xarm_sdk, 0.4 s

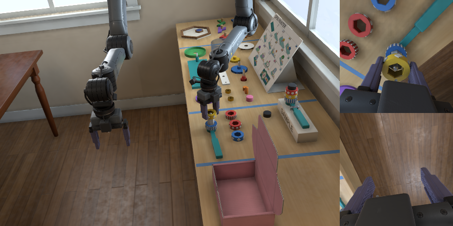R 572 -288 212, 0 0 -100, 0 -100 0, 94. L 281 81 90, 0 1 -100, 53 -85 -1, 51. Base. Camera 1487 -52 915, -83 -3 -55, 4 99 -10
right.set_servo_cartesian([572.3, -287.8, 211.9, 180.0, 0.0, 0.0])
right.set_gripper_position(850)
left.set_servo_cartesian([280.8, 80.9, 90.1, -179.6, -0.4, 31.9])
left.set_gripper_position(460)
base.move(0.0, 0.0, 0.0)

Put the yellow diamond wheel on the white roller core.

right.set_servo_cartesian([572.6, -288.0, 212.1, 180.0, 0.0, 0.0])
left.set_servo_cartesian([281.0, 80.9, 57.7, -179.6, -0.5, 31.8])
left.set_gripper_position(372)
base.move(-0.2, 0.1, 0.0)
